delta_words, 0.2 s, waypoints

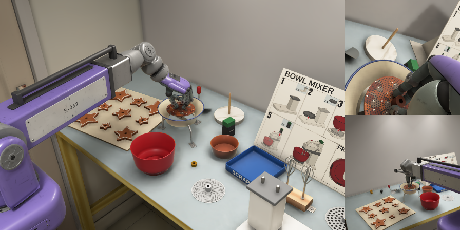R -11 709 1119, -1 100 0, 100 1 1, 10, tips 16 35 122, 24 61 123, 6 59 123, -8 29 71, -16 30 62. Base. Camera 1683, -3 56 83, 100 5 0

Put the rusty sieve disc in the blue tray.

R right 6 up 25 near 3 tipaway 1 tipright 1 close 10t500510497i499496499m500494497r500499496l500500497 B500500500
